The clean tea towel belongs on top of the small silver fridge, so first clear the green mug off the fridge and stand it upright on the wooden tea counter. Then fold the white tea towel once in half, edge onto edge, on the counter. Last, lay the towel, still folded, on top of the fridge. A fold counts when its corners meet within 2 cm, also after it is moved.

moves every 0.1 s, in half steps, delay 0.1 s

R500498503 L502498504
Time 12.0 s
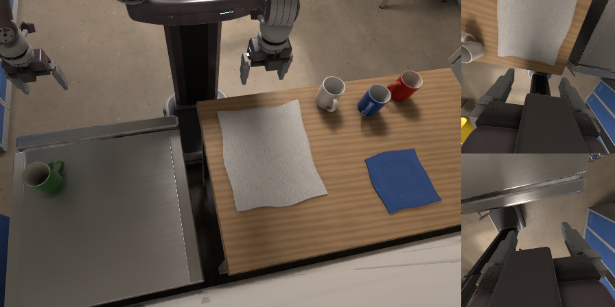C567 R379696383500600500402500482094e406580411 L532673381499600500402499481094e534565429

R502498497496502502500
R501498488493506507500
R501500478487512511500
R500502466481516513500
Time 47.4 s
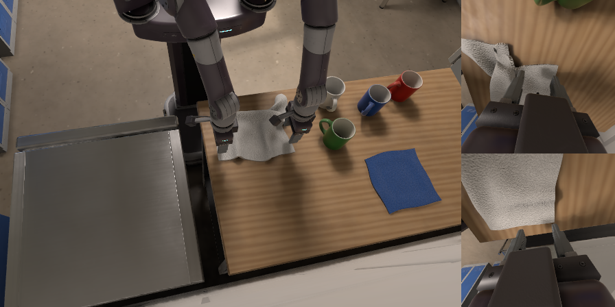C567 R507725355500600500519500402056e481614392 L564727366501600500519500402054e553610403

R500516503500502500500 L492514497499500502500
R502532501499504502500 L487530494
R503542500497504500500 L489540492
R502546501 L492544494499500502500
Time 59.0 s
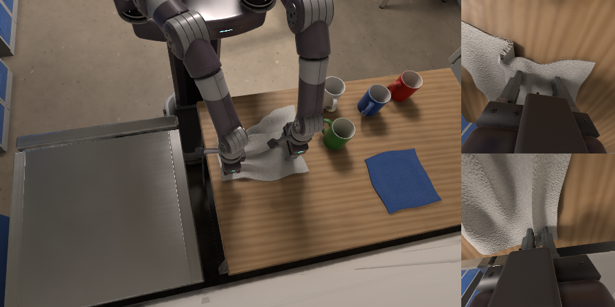C567 R513738337500600500519500402019e484637383 L562739357498599510519510402061e553627394

L497504510500500500490
L495504514500500500490
L496504517503500500490
L497504515503500500490
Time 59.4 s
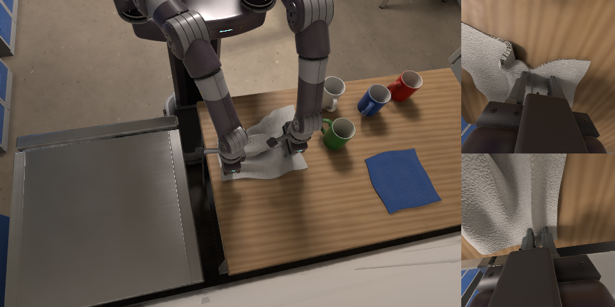C567 R513738337500600500519500402019e484637383 L562739358498600509519509402044e553627395

L497504515502500501490
L496504517502500501490
L496504517502500501490
L495504514502500501492
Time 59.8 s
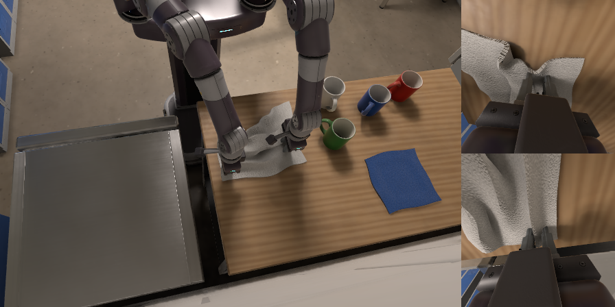C567 R513738337500600500519500402019e484637383 L562740361498600509519510402022e553626395

L496504512
L497504510
hold
hold
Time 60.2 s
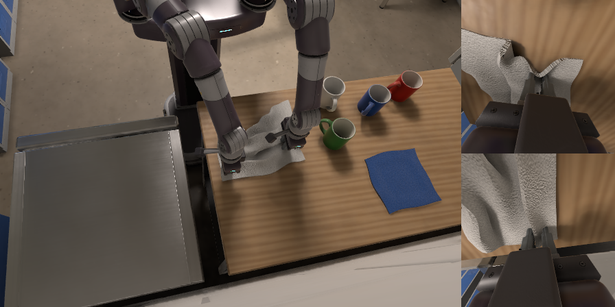C567 R513738337500600500519500402019e484637383 L562740362498600509519510402017e553625396

hold
L499496504497500498503
L498486503492500497500
L500478497487500498497
L503478492487500498500
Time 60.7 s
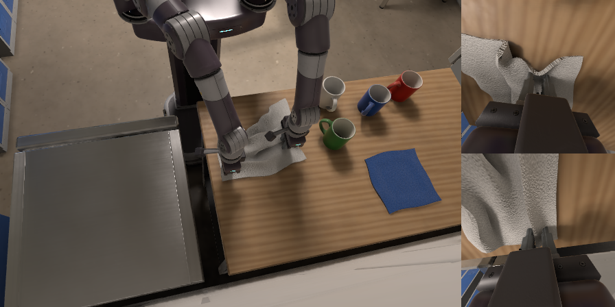C567 R513738337500600500519500402019e484637383 L562739362499600506519506402020e553623397

L515486479
L528496464497500500500
L535502458498500499500
L532506462
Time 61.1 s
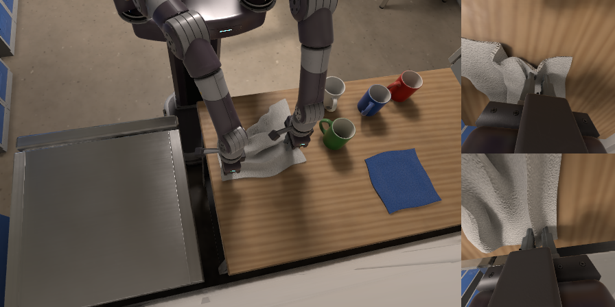C567 R513738337500600500519500402019e484637383 L566736356500600500519500402017e555623397

L516512477500500500503
L506518492
L502518497
L504514491
